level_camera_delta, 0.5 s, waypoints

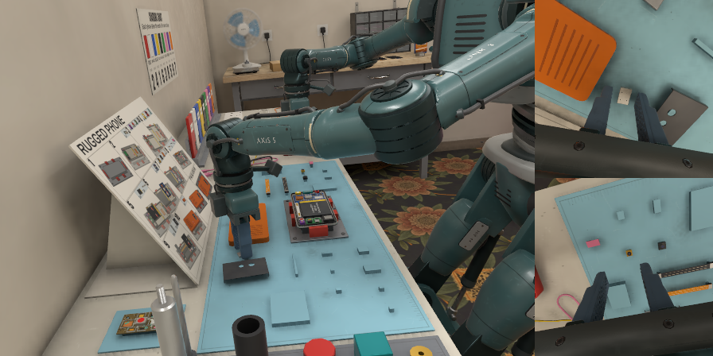R 60 317 1104, 0 100 -1, 3 -1 -100, 40. L -82 391 692, 0 100 0, 37 0 -93, 29. Base. Camera 408, -3 35 94, 100 9 0

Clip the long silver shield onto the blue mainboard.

R500500500500500500500 L500503499500500500483 B500500500
